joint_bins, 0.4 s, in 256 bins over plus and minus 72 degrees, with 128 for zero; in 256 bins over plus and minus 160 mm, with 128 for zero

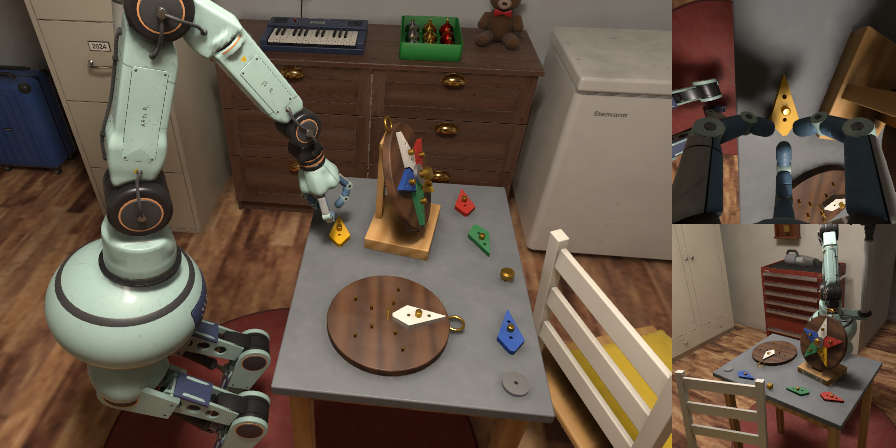R joints -18 1 136 -13 17 63, 348 112 71, 27 7 -96, 80 -57 18, 23, tips 0 -20 132, 17 10 133, -17 10 133. Torso joints 162. Base. Camera 281 -844 828, 6 77 -64, 100 -8 0

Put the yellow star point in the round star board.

129 146 108 139 151 117 41 128 128 128 128 128 128 128 128 128 128 128 128 128
